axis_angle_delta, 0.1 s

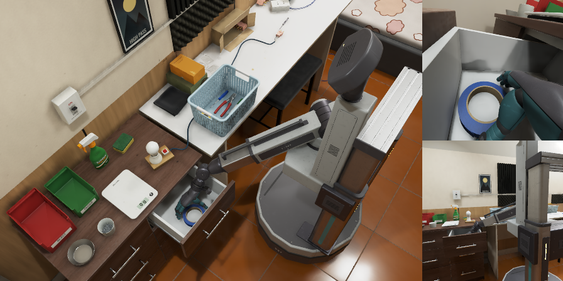R 383 571 586, -36 20 -91, 50 87 -1, 93, tips 15 -26 115, 21 118 110, 4 120 113, -12 121 109, -29 115 88. Camera -231 1072 2332, 38 -42 -82, -79 -61 -5

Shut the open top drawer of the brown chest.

position: 0.0 0.0 0.1; thumb: 0.0 -0.1 0.0; index: 0.0 -0.1 0.1; middle: 0.0 0.0 0.0; ring: 0.0 0.0 0.0; little: 0.0 0.0 0.0
